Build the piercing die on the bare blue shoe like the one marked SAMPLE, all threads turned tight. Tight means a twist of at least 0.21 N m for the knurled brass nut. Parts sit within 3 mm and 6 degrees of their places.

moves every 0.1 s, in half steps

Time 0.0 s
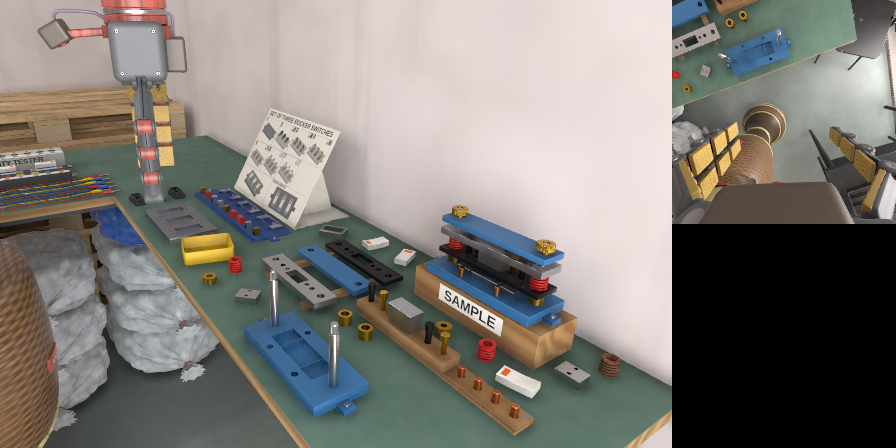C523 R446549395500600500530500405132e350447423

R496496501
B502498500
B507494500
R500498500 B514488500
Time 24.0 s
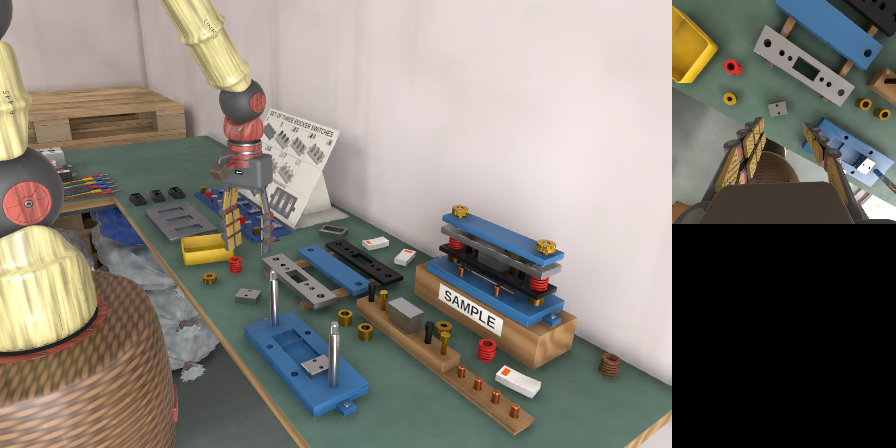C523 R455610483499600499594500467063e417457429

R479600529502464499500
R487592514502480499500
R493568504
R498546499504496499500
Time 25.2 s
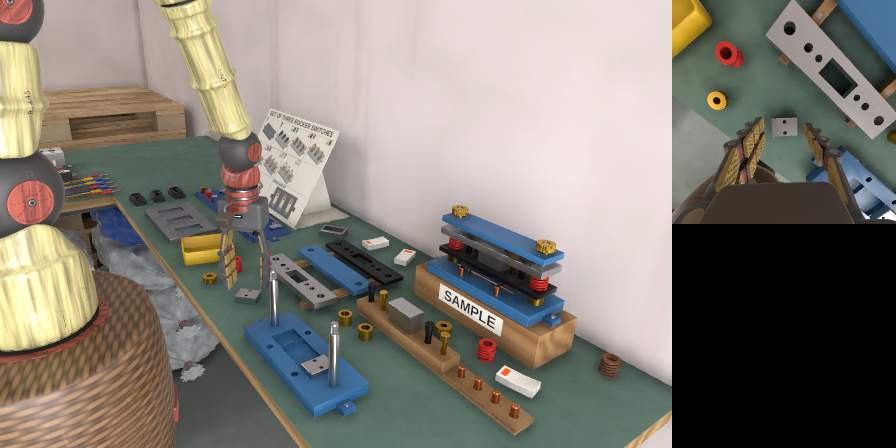C523 R453632485500600500598500480063e426468445

R498530492
R501520498
R499508496
hold
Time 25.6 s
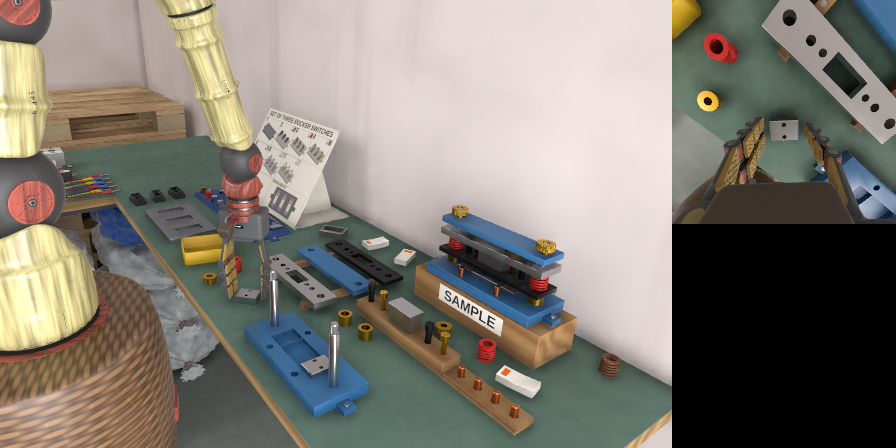C523 R453636484500600500598500480063e428471448

hold
R498496499500502500471
hold
hold
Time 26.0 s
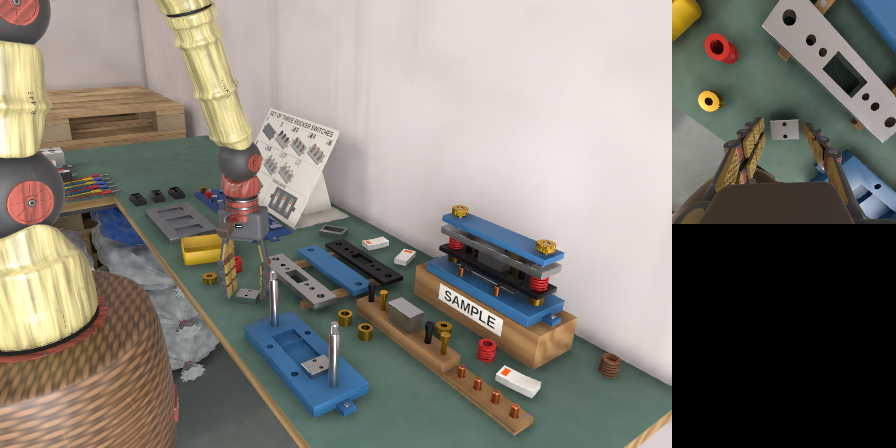C523 R453636485500600500598500479063e428471448

hold
hold
R499496496
hold
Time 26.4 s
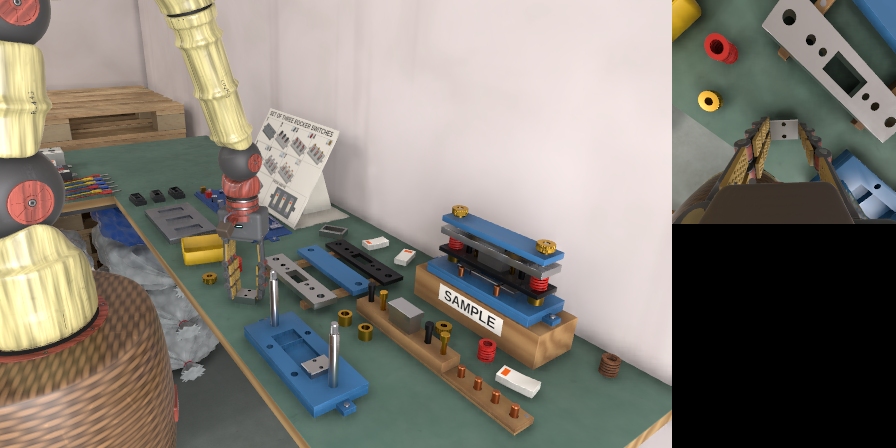C523 R453636484500600500598500479046e428471448

hold
hold
hold
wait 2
R499478496
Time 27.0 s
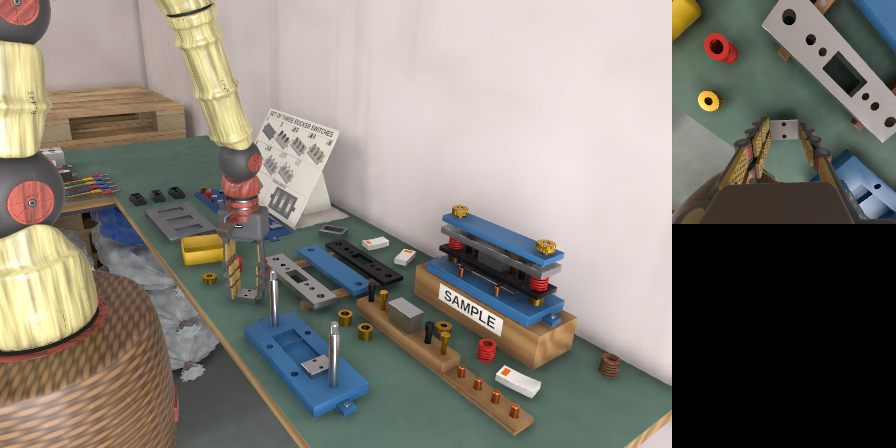C523 R453636484500600500598500479045e428471448

R501458496500498500500
R504426493502496499500
R506404486500492500500
R511392474500486500500
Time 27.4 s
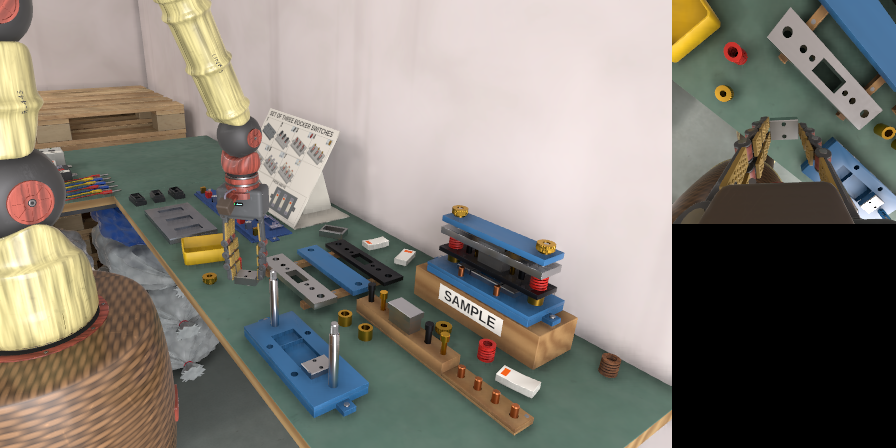C523 R454621483500600500599500483045e423464439

R518394463500480500500
R527404448500474500500
R536412437498466501500
R543424427498460501500
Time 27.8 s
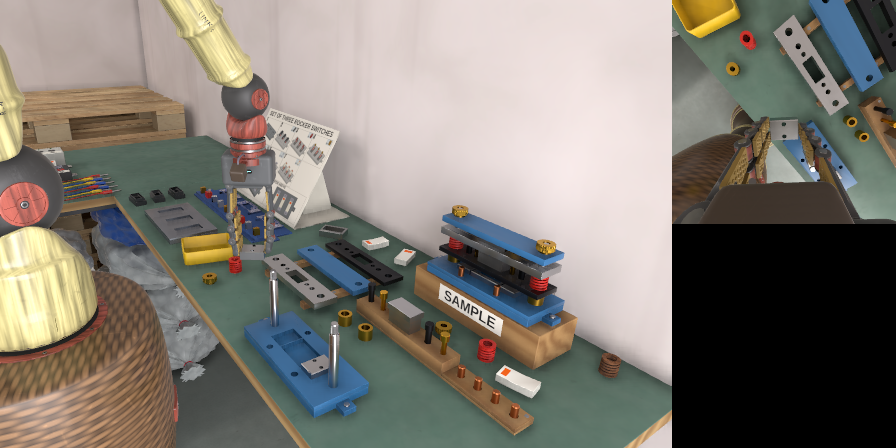C523 R460603472499600501600501503045e415455423

R547434420498454499500
R549446413498450499500
R550458408498450499500
R548484413498452499500
